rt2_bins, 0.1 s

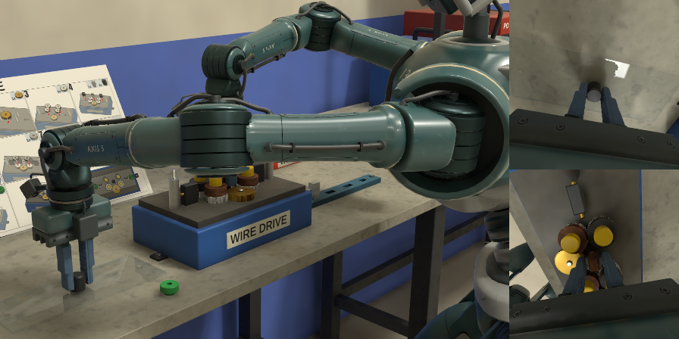R 445 8 111, 0 0 -100, 90 -44 0, 27. L 576 304 23, -1 1 -100, -44 -90 0, 23. Base. Camera -4 1191 514, 30 -91 -29, -95 -31 0

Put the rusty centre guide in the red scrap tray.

0 128 128 128 128 128 128 255 128 128 128 128 128 128 233 128 128 128
